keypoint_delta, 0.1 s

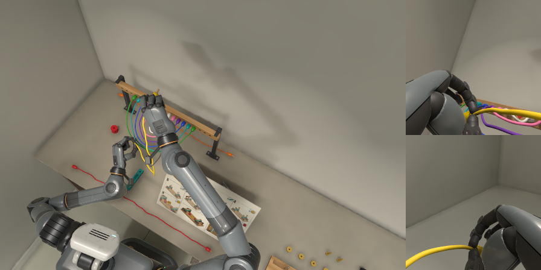R -104 814 536, -11 26 96, -42 -89 19, 0, tips 17 37 108, 24 52 109, 6 45 63, -14 43 57. L -215 1213 576, 58 21 79, 51 66 -56, 0, tips 17 -35 108, 24 -50 109, 6 -45 64, -14 -42 56. Base. Camera 1465, 6 89 45, 100 -7 0

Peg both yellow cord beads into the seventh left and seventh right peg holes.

R505519509492509495492510496t501509496i500493496m500500500r500500500 L488477532507507491512503490t502485492i499513490m500500500r500501500 B500500500
